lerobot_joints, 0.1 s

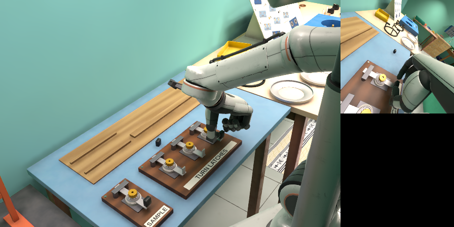R joints -21 -14 137 -63 76 92, 423 -5 49, 1 1 -100, 33 -94 0, 14, tips 25 42 154, 24 91 157, 9 62 105, -14 57 94, -30 55 84. Torso joints 359. Base. Camera -288 490 736, 75 -34 -57, -44 -90 -4
{"j1.pos": -20.7, "j2.pos": -14.1, "j3.pos": 137.4, "j4.pos": -63.0, "j5.pos": 75.7, "j6.pos": 91.5, "grip.pos": 10, "thumb_x.pos": 24.5, "thumb_y.pos": 41.5, "thumb_z.pos": 154.2, "index_x.pos": 24.4, "index_y.pos": 91.3, "index_z.pos": 156.7, "middle_x.pos": 9.1, "middle_y.pos": 61.7, "middle_z.pos": 104.9, "ring_x.pos": -13.9, "ring_y.pos": 57.0, "ring_z.pos": 93.5, "little_x.pos": -30.4, "little_y.pos": 55.2, "little_z.pos": 84.1, "t1.pos": 359.1, "forward.pos": 0.0, "left.pos": 0.0, "turn_left.pos": 0.0}

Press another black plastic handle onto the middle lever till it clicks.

{"j1.pos": -17.5, "j2.pos": -15.8, "j3.pos": 135.1, "j4.pos": -63.2, "j5.pos": 76.2, "j6.pos": 84.5, "grip.pos": 11, "thumb_x.pos": 24.5, "thumb_y.pos": 40.5, "thumb_z.pos": 155.2, "index_x.pos": 24.4, "index_y.pos": 92.3, "index_z.pos": 156.7, "middle_x.pos": 9.1, "middle_y.pos": 62.6, "middle_z.pos": 104.4, "ring_x.pos": -14.1, "ring_y.pos": 56.9, "ring_z.pos": 93.3, "little_x.pos": -30.1, "little_y.pos": 55.7, "little_z.pos": 83.8, "t1.pos": 359.1, "forward.pos": 0.0, "left.pos": -0.1, "turn_left.pos": 0.0}
